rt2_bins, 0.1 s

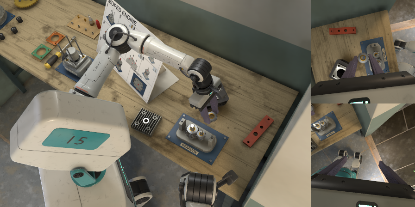R 311 -205 291, 0 0 -100, 0 -100 0, 128. L 520 132 129, 11 -18 -98, -86 -51 -1, 44. Base. Camera 231 -358 1202, 9 50 -86, 93 -35 -11

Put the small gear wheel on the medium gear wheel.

0 128 128 128 128 128 128 0 111 129 129 128 128 127 188 128 128 128
